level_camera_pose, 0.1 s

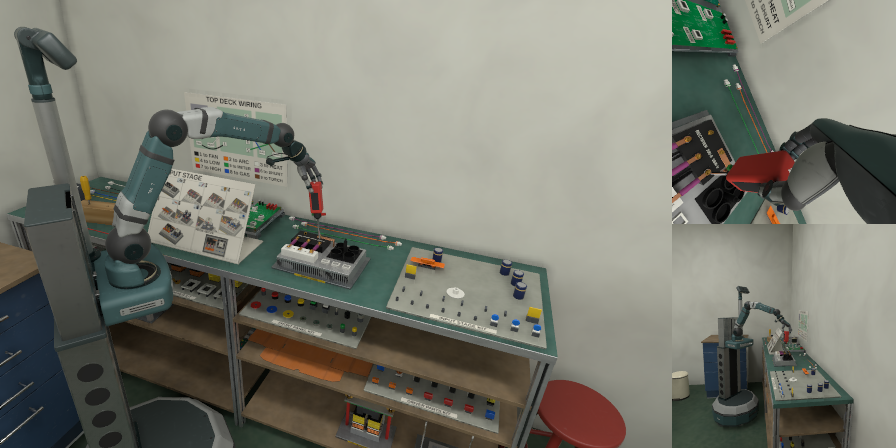R -50 576 1408, 42 88 -23, 29 11 95, 37, tips 21 19 125, 23 69 126, 6 72 125. Base. Camera 867, 2 45 89, 100 -4 0
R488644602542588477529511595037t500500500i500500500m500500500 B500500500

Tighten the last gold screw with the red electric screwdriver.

R488644602541588476530511595022t499539486i498478493m500483493
